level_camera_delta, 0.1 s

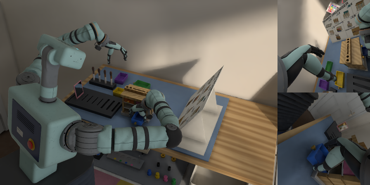R 14 971 1145, 8 98 19, -91 0 41, 58, tips 13 4 104, 18 74 105, 3 75 105. L -98 711 1294, 8 100 3, -94 9 -33, 74, tips 13 4 104, 18 -82 105, 3 -83 105. Base. Camera 1799, 1 58 82, 100 -2 0

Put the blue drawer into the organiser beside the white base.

R500500500500500500510t500495500i500505500m500505500 L500500500500500500501t500500500i500500500m500500500 B500500500
